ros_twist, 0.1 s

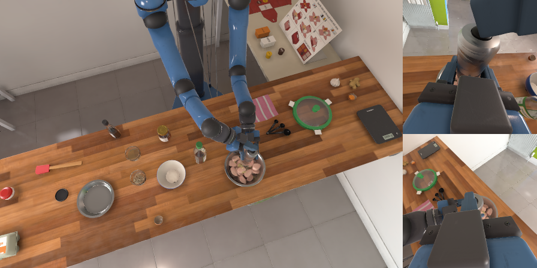R 797 11 309, 41 72 -56, 87 -49 1, 0. L 807 10 204, 87 -23 -43, -25 -97 0, 55. Base. Camera 1026 -277 1214, -37 10 -92, 31 95 -2

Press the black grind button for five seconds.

right_twist: {linear: {x: 0.000, y: 0.000, z: 0.000}, angular: {x: 0.00, y: 0.00, z: 0.00}}
right_gripper: {position: 0.000}
left_twist: {linear: {x: 0.000, y: 0.000, z: 0.000}, angular: {x: 0.00, y: 0.00, z: 0.00}}
left_gripper: {position: 0.045}
cmd_vel: {linear: {x: 0.000, y: 0.000}, angular: {z: 0.00}}
